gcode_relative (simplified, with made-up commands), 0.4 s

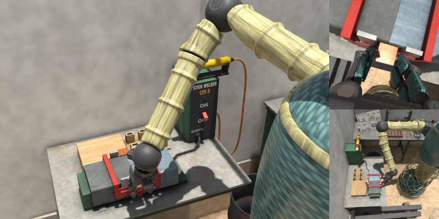R 665 -55 103, 37 -18 -91, -43 -90 1, 48. Base. Camera -63 582 1049, 58 -61 -55, -73 -69 -1

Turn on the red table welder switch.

G91 G1 X-1.1 Y1.6 Z11.7 A0.0 B0.0 C0.0 S53.5
